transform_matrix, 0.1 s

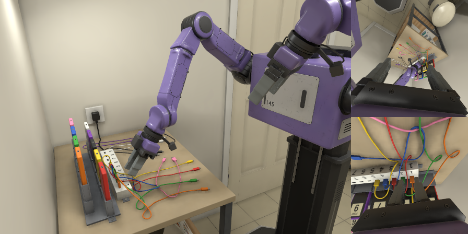R 614 -194 867, 58 -7 -81, 5 100 -6, 27. L 348 98 1158, 17 -48 -86, 94 34 0, 94. Base. Camera 835 520 1343, -45 -81 -37, -87 50 -3
right matrix: -0.815 0.052 0.578 0.614 0.010 0.997 -0.075 -0.194 -0.580 -0.055 -0.813 0.867; gripper: 0.027
left matrix: -0.295 0.940 0.172 0.348 0.810 0.341 -0.477 0.098 -0.507 -0.001 -0.862 1.158; gripper: 0.094
base: 0.000 0.000 0.000

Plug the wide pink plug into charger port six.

right matrix: -0.863 -0.092 0.496 0.573 -0.223 0.951 -0.212 -0.208 -0.453 -0.294 -0.842 0.881
